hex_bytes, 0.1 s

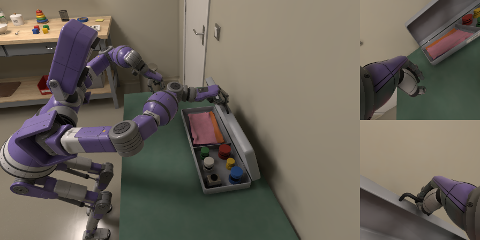R 188 556 784, 71 71 1, 71 -71 1, 0, tips 15 42 123, 23 51 124, 6 51 124, -10 43 56. L -132 673 1055, 0 100 -1, -99 -1 -17, 17, tips 15 -31 124, 24 -63 125, 6 -63 125, -10 -40 66. Base. Camera 1613, 0 64 77, 100 0 0

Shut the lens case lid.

7F37A97DC80B8037FFFFF800800800800800800800800800800800800800800800800800800D1E800800800800800800800800800800800800800800800
